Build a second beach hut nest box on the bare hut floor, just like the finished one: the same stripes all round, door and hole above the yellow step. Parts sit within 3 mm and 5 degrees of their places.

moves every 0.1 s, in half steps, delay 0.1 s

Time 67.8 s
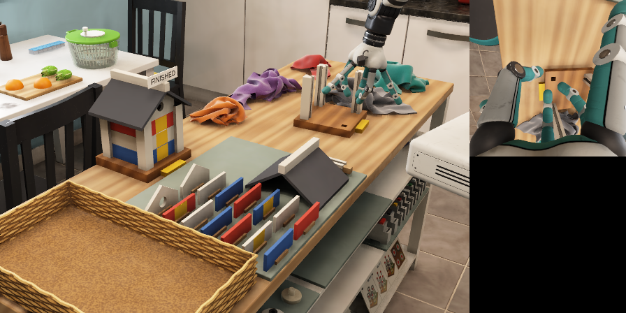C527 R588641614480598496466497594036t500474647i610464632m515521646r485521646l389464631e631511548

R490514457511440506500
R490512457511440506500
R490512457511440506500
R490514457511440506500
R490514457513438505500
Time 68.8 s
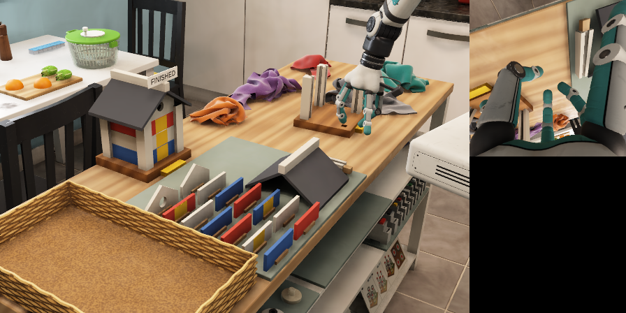C527 R581650591477597494403477505036t500474647i610464632m515521646r485521646l389464631e629509541

R490514457514440506500
R491514459514440506500
R491514459513440505500l498499498
R488512459513440505500
R490512457513438505500
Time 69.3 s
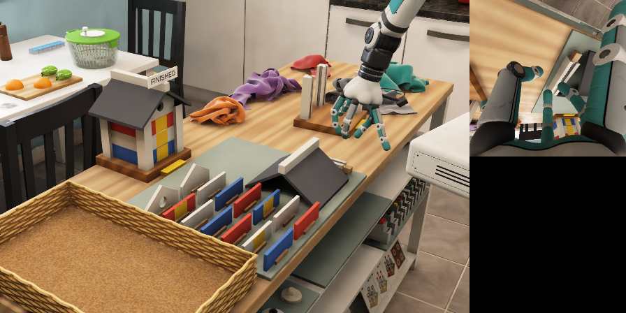C527 R578653580477597493415476454036t500474647i610464632m515521646r485521646l388463630e627509539

R490512457515438505500
R491516459514442503500
R492524469511456503500
R496532479506470503500
R499522490501484501500
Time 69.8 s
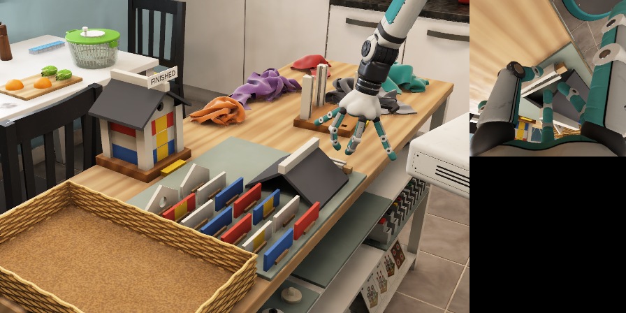C527 R575660571477597492446481418036t500474647i610464632m515521646r485521646l387463629e622510539

hold
R503498500
hold
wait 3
R504498502
hold
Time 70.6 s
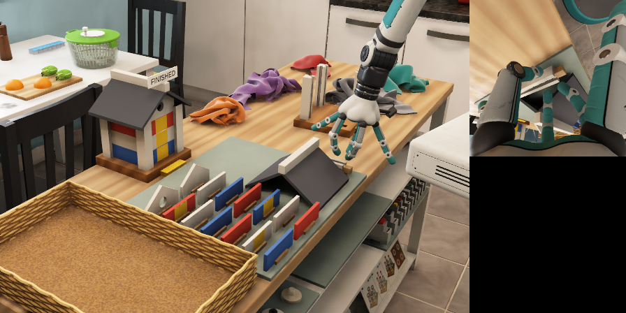C527 R575661571477597492447481417036t500474647i610464632m515521646r485521646l387463629e622510540

hold
hold
R500504500
R501510501501500501500
R503516500
R503520500
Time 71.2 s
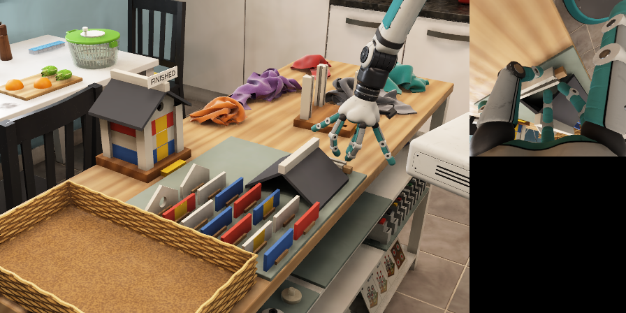C527 R575663571477597492447481417036t500474647i610464632m515521646r485521646l387463629e620511542

R503516500
R503510500
R501504501
R497500506
R491500511m500500501
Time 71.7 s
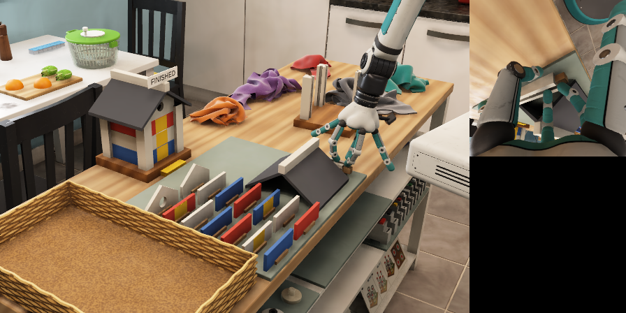C527 R575665571477597492448481417036t500474647i610464632m515521646r485521646l387463629e618513544

R485500517
R477500525
R471500530m499499501
R470502532
R470502532
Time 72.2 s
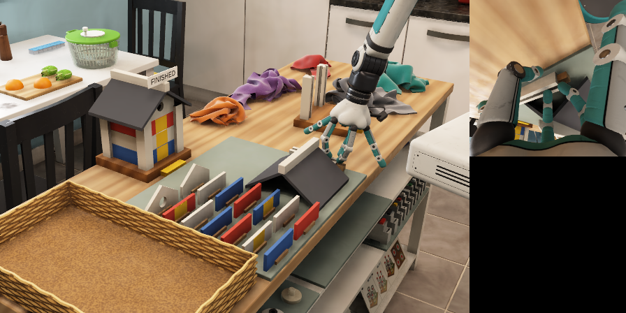C527 R569665577477597492448481417036t500474647i610464632m516521647r485521646l387463629e615515547

R470502532
R472502529
R481502521
R488502514
R494496508
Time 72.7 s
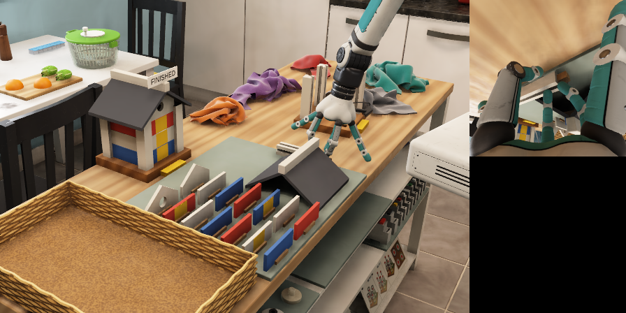C527 R563665584477597492448481417035t500474647i610464632m516521647r485521646l387463629e612518550

R500490503
R503486497m499500500
R504486496
R504490499m500500499
hold
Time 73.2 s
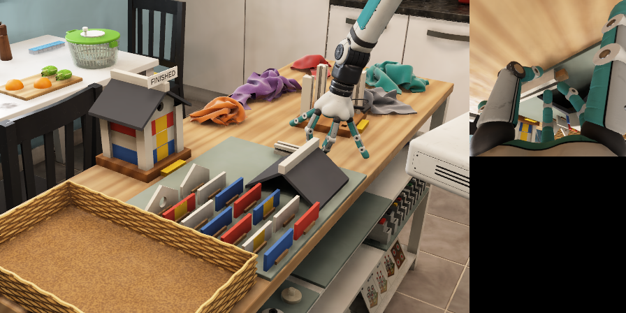C527 R562663584477597493448481417035t500474647i610464632m515521647r485521646l387463629e614516548

R503498500
hold
hold
hold
R501480501500504500500
R500464503497512500500t500499499m501501500r499501500
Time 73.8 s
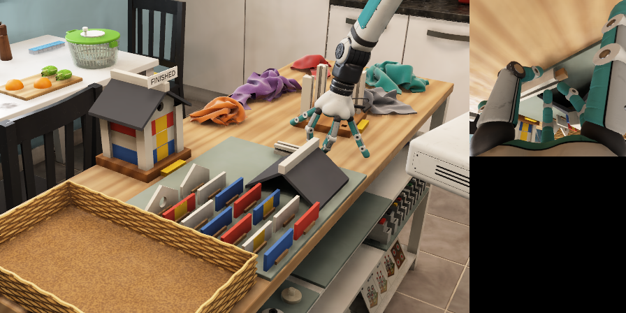C527 R562660585477597493446481418035t500474647i610464632m515521646r485521646l387463629e615516547

R498466510492532497500t500495499m503504500r497504500
R497476517486550494500
R494482520485558493500t500496500
R494482520485560493500
R494482520486562491500
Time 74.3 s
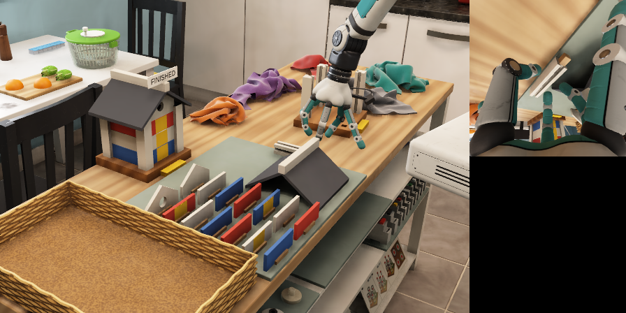C527 R560655589478597492416477451044t500469646i610464632m518524646r482524646l387463629e616514546

R494482520486562491500
R492484518486560491500
R494482520488560490500
R494482520488562490500
R494484520490562490500
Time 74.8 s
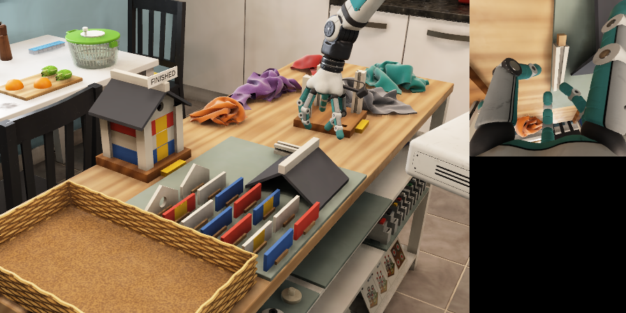C527 R558650595483598491402484515045t500469646i610464632m518525646r482525646l387463629e616515547

R494484520490562490500
R494482517490562490500
R491484514493562490500
R488486511495562489500
R486490505495562489500
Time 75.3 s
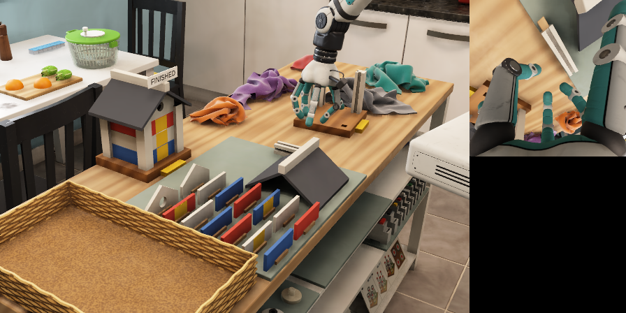C527 R555647598488599492422495563045t500469646i610464632m518525646r482525646l387463629e614516548

R484492501493562490500
R483494494496562490500
R480496491497564491500
R479498490497564491500
R478498488499562490500
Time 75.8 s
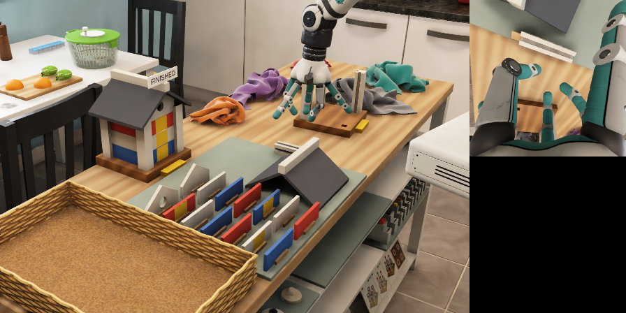C527 R550646597493600494471504596045t500469646i610464632m518525646r482525646l387463629e610517547

R478498488500562492500
R479498487502562493500
R479498487503564494500
R479500487503562494500
R480506488502558496500
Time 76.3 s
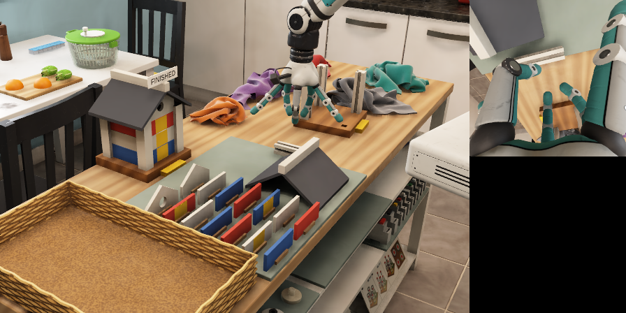C527 R543646594498600498530502595045t500469646i610464632m518525646r482525646l387463629e606519545

R483516491503550497500
R489540494503532497500
R497560497501516499500
R501554499
R504536499
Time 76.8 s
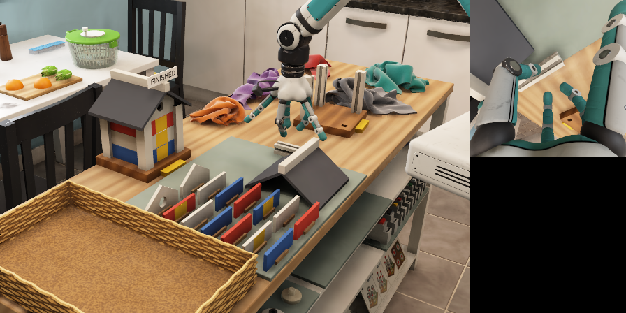C527 R540657592501600500554500584045t500469646i610464632m518525646r482525646l387463629e599524548

R504516499
hold
hold
R503512500
R504526499
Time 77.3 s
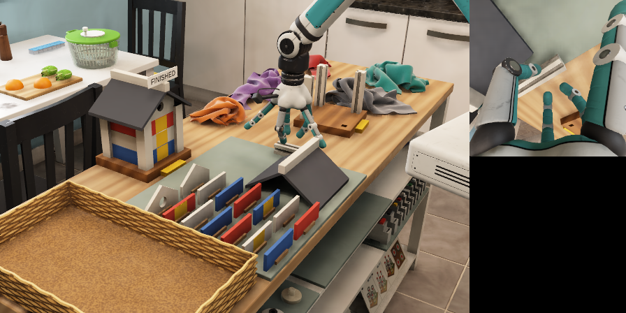C527 R540661592500600500554500584045t500469646i610464632m518525646r482525646l387463629e598525549

R504536499
R503536500t500501500i503499497m500499500r501499500
R503528500t500504500m498497500r503496500
R503518500
R503508500t500504500m497497500r503496500
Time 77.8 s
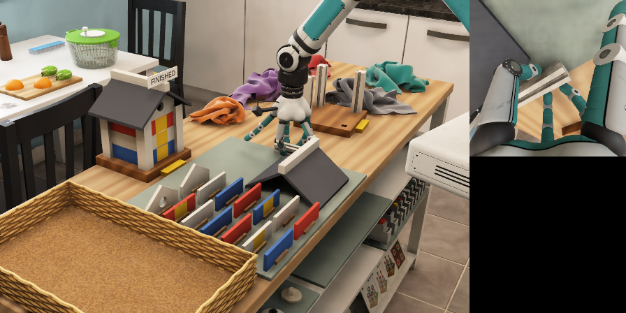C527 R541669592500600500554500584039t500472646i611464631m517523646r484522646l387463629e594530552

Rt500504500m497497500r503496500
Rt500504500m497497500r503496500
Rt500504500i502499498m498496500r503496500
Rt500504500m498496500r503496500
Rt500504500m498496500r501498500
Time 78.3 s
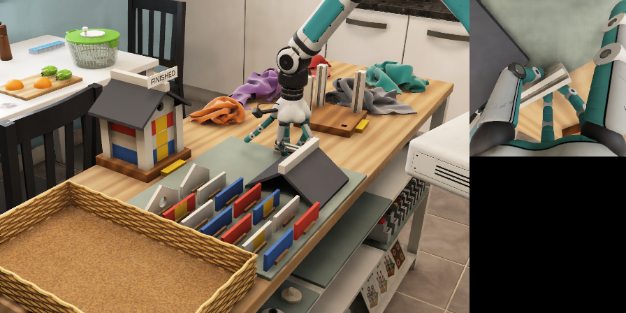C527 R541669592500600500554500584029t500477647i611464631m513518646r487518647l387463629e594530552

Rt500499500m497496500r500500499
R503496500t500502499m499499499r502497498l501500501
R503488500t500506497i499500500m498497497r504494497l502501502
R503476500t500511495i496501503m497495496r505493496l506502505
R503456500i494502505r504493497l507503506
R503440500i494502505l506502505
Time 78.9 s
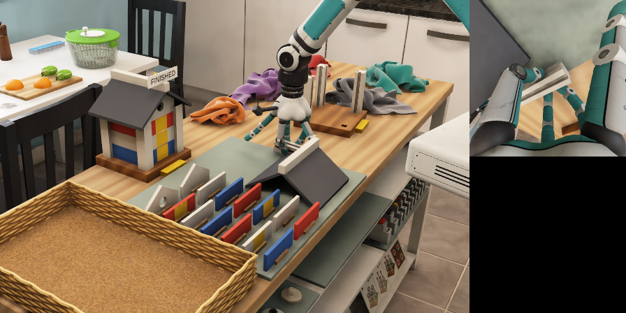C527 R541666592500600500554500584025t500478646i606465635m511517645r490517646l391464632e597527550

R503430500t500508496i496501503l506502505
R501428501499500501500l506502505
R498436507491496503500i499501501r502492497l506502504
R497448517480490505500i499501501m499494498l506502504
R491466531466484513500
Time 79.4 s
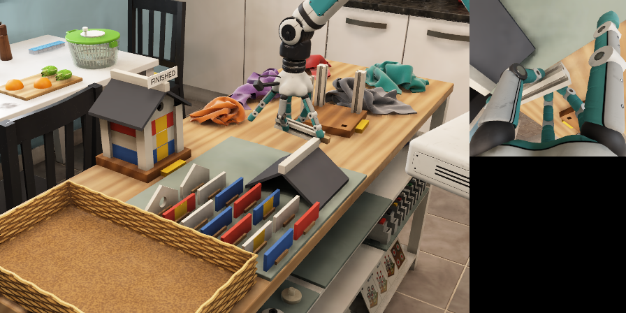C527 R540648593498600496552504585025t500479646i601467639m511517645r489516647l400467639e603521548

R485480542454478524500r502492496l505502503
R483486546454476536500
R485486545459478544500
R488486542468484553500m499495498l504501502
R488488542476488559500
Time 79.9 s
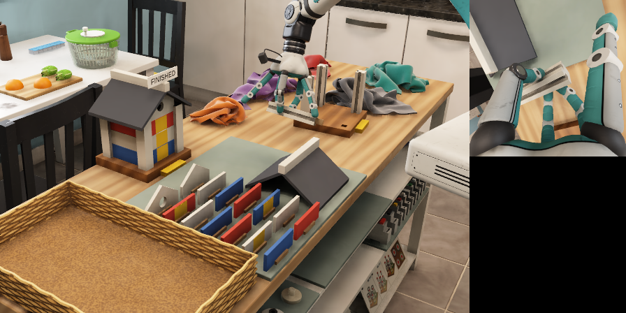C527 R535643603475587457526548584024t500478646i600468640m512516646r489516646l405470643e605533566

R488488542484492562500
R488488542491498563500r501492497l503501501
R486488541500504564500
R485488539507508562500
R485490536514512561500
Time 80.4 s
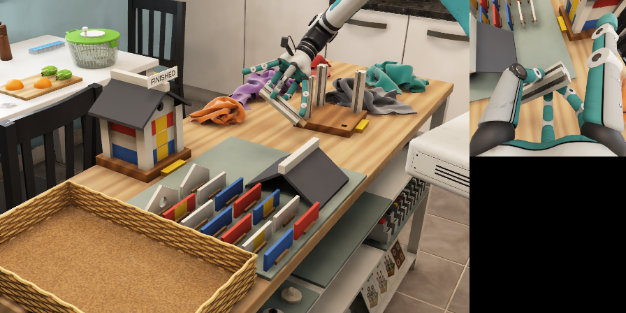C527 R529639615435556449490560579025t500478646i600468640m512516646r489516646l410471645e610541577

R486490538520516558500
R485488536524522554500
R485488536530526552500m500494498l501500501
R484488535533528546500
R484488535536532540500
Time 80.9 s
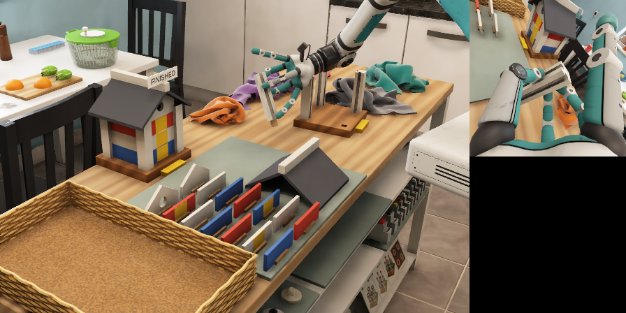C527 R524635626407523473481532593025t500478646i600468640m512516646r489516646l410471645e612545582

R484492532536534535500
R487502527532532528500
R490514518525524518500
R493526513515516510500
R497538506508508506500
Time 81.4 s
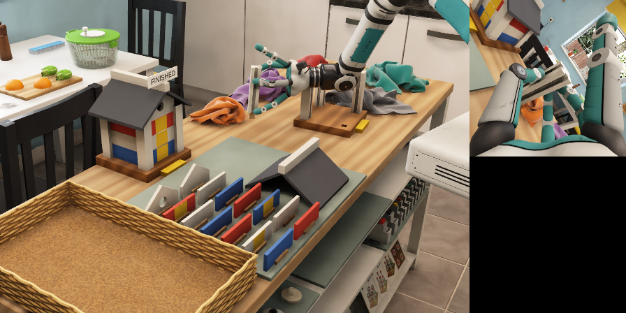C527 R519636634400502502502502600025t500478646i600468640m512516646r489516646l411471646e609551583

R500542500503504503500m501494498r501491496
R501532499
R503520497
R503508497
R501500499
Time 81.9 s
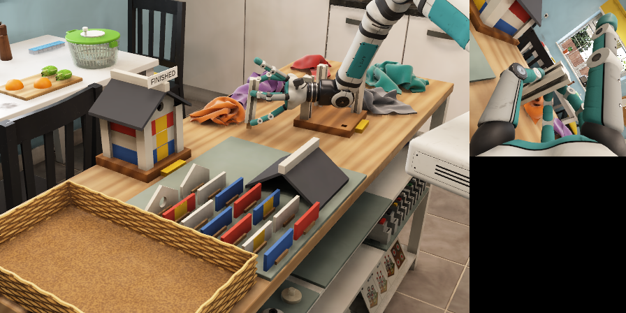C527 R519645635400500504504500600025t500478646i600468640m512516646r489516646l411471646e607557586

hold
hold
R501500499
R501502499500500497500
R501506499500500494500
R503508500500500494500
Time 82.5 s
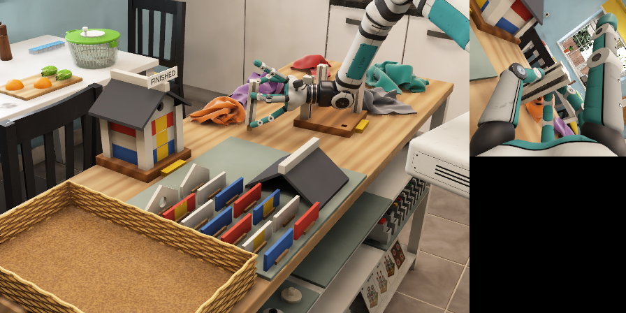C527 R519645635400502505505500600025t500478646i600468640m512516646r489516646l411471646e607557585

R503510500499500493500
R501510499500500492500
R501506499500500494500
R501506499500500494500m501495499r499492497
R501506499500500494500
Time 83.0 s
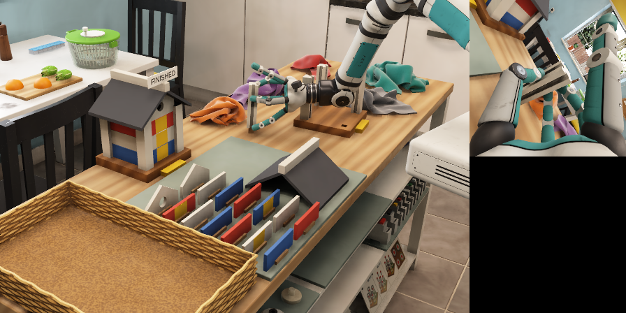C527 R519648635400508504504500600025t500478646i600468640m513515646r490515646l411471646e607556585

R503506497499500493500
R503506497499500487500
R503504497499500479500
R500502497498500469500t500510495m497495497
R500504497497500459500
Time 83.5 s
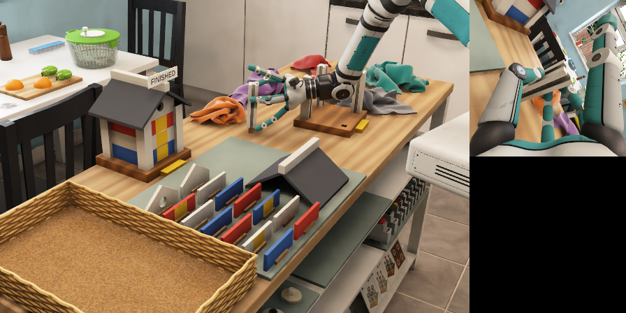C527 R519648635403523504505500600025t500478646i600468640m514515646r490515646l411471646e608550582

R500502497497498450500
R500502497496498446500
R499502499497500448500
R497502497498500449500m499496499r498491497
R499500499498500452500
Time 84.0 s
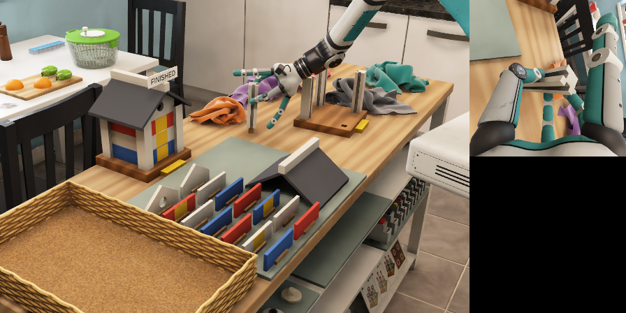C527 R518649635422563502504501600024t500478646i600468640m513516646r490516646l411471646e607538573

R499500499498500455500
R497500497498500458500
R496500498498502458500
R497502500498502458500
R496502498498500455500
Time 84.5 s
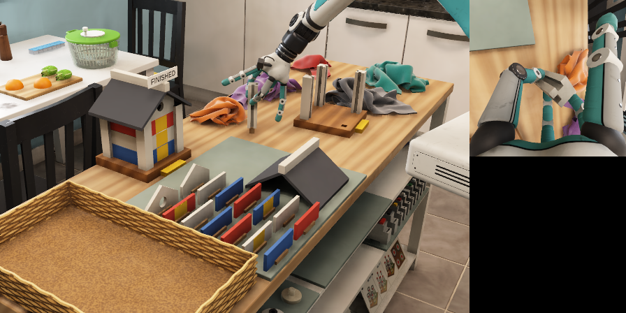C527 R518649635452588502504501600025t500479646i600468640m512517646r489515646l411471646e601538568

R496502498498500452500
R496504498497500448500
R496504498497500445500
R497504500498500452500t501508497m500494498r501492497
R500504500499500465500
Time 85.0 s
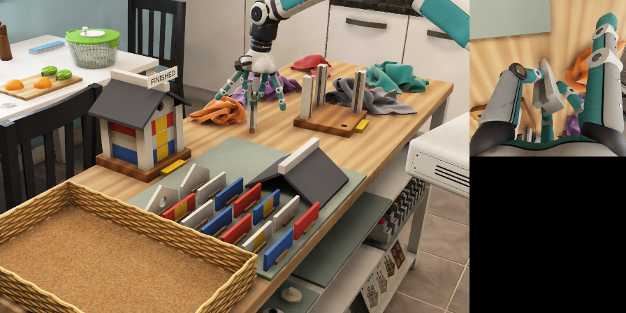C527 R517650635496600500504501600025t500479646i600468640m513517647r487515646l411471646e589552569

R503504500499500479500m499493497r503493496
R503504497500500492500
Rm496498498r507492494
Rt501505497m495501499r508491494
R504500499
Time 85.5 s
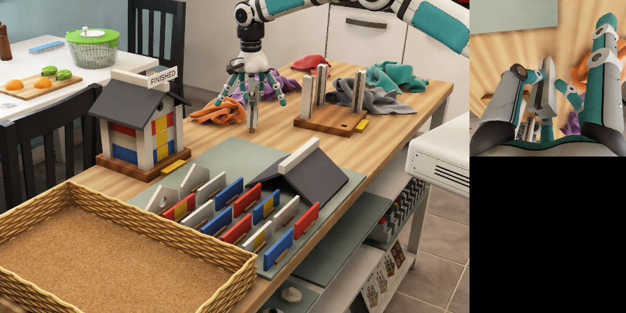C527 R517650635505600500504500600023t500481645i600468640m514513645r486516646l411471646e585557569

R506486500500498500500
R510466499500494500500t500504499m496502500r507492496
R521452499497474500500t500503499m497503500r507493496l500500499
R535452497496452501500l499500499
R544454497496440501500t500504498m497501500
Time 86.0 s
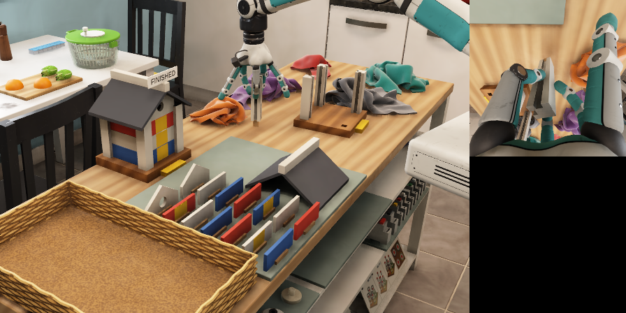C527 R522641635505600500479501598024t500480646i600468640m512516646r488516647l411471645e589550568

R547456497496436501500t500505498m497499499r506492495
R547456500496436501500t500506497m496498498r507492494
R547456500497436500500
R548460498497436500500r507492495
R551464498496436501500m497499499l501500500
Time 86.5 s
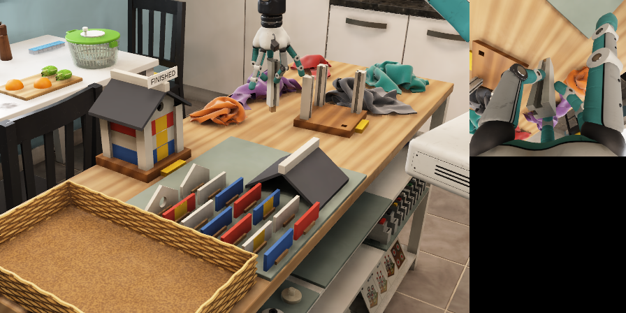C527 R533631635504600499431503572023t500480646i600468640m511515645r489516646l410471645e597537564

R552472500496436501500
R554478498497436500500
R557488499497436500500
R559494499497436503500
R562498499497436503500
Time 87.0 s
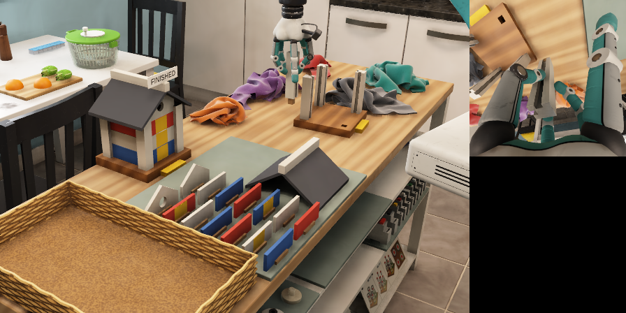C527 R549627634503600499401503514023t500480646i600468640m511516645r489516646l412471645e606528561

R562500499499436501500
R564502497497436500500
R562502499497434500500
R562502499499434501500
R562502499499436501500
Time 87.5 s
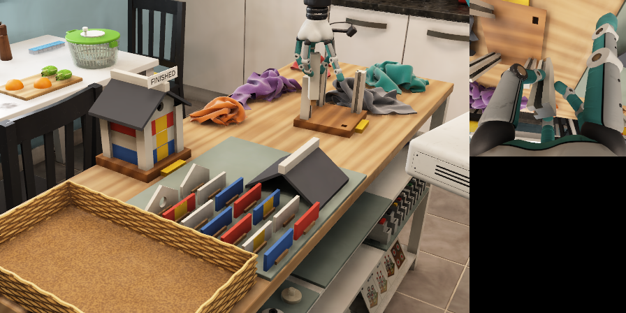C527 R564628634503600499409502459023t500480645i600468640m511516645r489516646l412471645e615522559

R564502497499436501500
R562504499499436501500
R561502497499436501500
R561504497499436501500
R554508498499444501500
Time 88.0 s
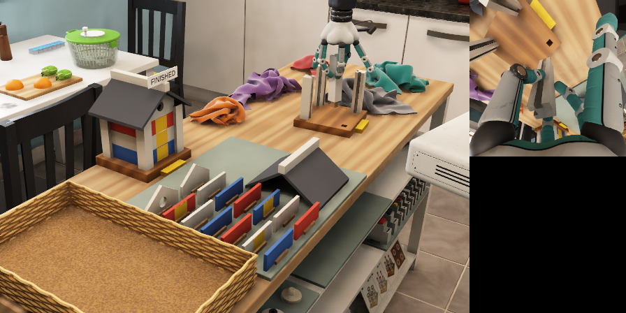C527 R580629634502600498448500414023t500480645i600468640m511516645r489516646l412471645e622517556

R545514498499454501500
R531524498500470500500
R517532498500484500500
R507538499t500504498m497500499r505492495
R503538500500498500500t500503499m498501500r504493496l499500500
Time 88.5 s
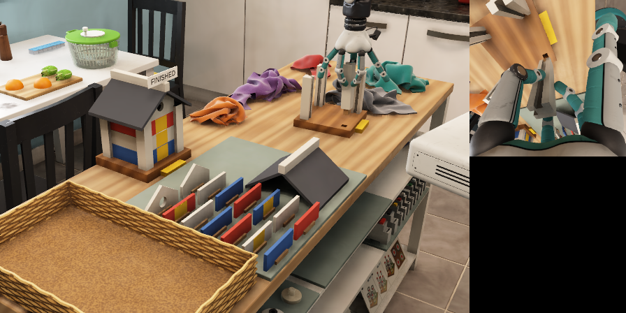C527 R587637634502600498472498404023t500480646i600468640m511516645r489516646l412471645e624518558

R501532499
R503520497l499500500
R503508497l499500500
hold
R501498499
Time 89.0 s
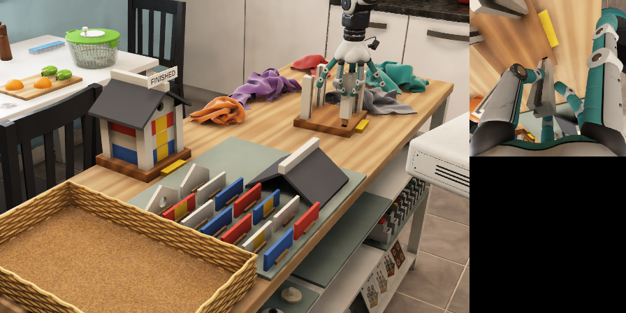C527 R587642634502600498472499404024t500479646i600468640m511516646r488516646l410471645e623520561

hold
R501498499501500501500
R503500497504494502500
R503502494510486502500
R503502494510488502500
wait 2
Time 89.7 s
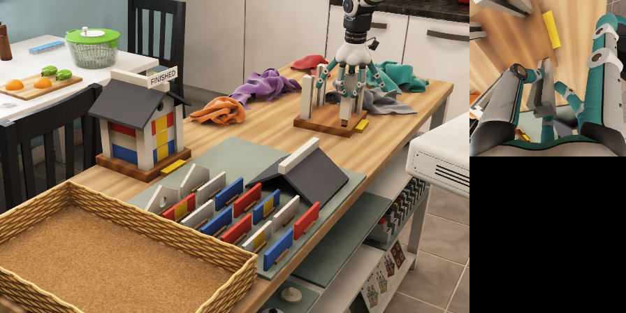C527 R588643633500600504479504402024t500479646i600468640m511516646r488516646l410471645e623518558

hold
R501502499
R502506496
R502508496
R501508499i501499499m499500500r505495497
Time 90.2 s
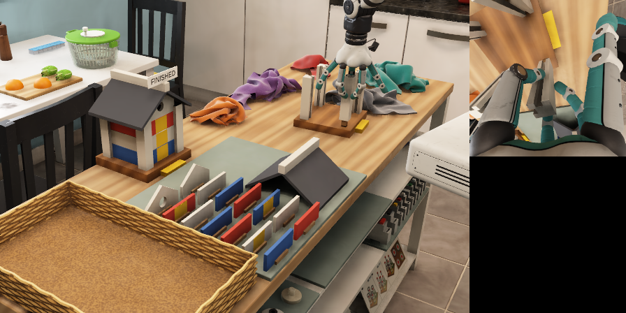C527 R588644633500600504479504402024t500479646i600468640m511516646r488516646l410471645e623519559

R503506500
R503502500
R501500499
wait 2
Rt500504498m499499499r503494497
hold
R501500499t500503499i503499498m500499500r502495498l498499499
R503504500t500502499i504499497m501500500r502496498l495498497
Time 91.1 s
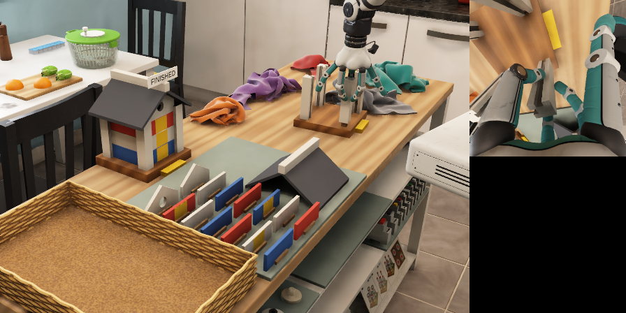C527 R588645633500600503479504402024t500479646i599468641m512516646r489516646l409471645e623519559

R503512500i505499496l494498496
R501516501497502500500t500502499i505499496m500501500l493498496
R500512500t500502499i506498496m499499499r501497499l494498497
R503506500t500501499i504498497l497499498
R501502499t500501500i501500499m500499500r500499500l502501501
